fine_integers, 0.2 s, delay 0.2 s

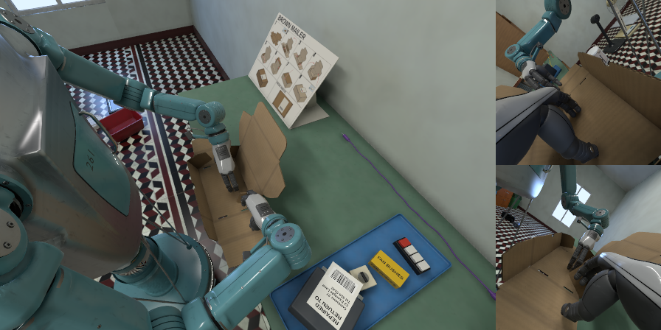R 403 -151 842, -9 34 -94, 17 93 32, 49, tips 15 14 124, 22 80 126, 4 78 125. L 404 6 817, 9 -2 -100, 11 99 -1, 67, tips 15 -6 124, 21 -88 125, 4 -87 125. Base. Camera 279 -422 1467, 26 55 -79, 89 -45 -2
40329,-15080,84225,-2334,-29740,-5046,4922,1512,1439,12442,2161,7960,12580,408,7763,12494,40360,601,81738,1600,30502,-232,6685,1521,-565,12426,2113,-8788,12538,403,-8713,12530,0,0,0

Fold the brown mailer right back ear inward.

41570,-11685,83595,-1819,-31379,-2300,5090,1525,1421,12442,2105,7896,12590,400,8007,12592,40253,754,80684,1647,30544,-332,5213,1341,-1267,12439,2103,-8593,12528,375,-8751,12527,9,14,-1
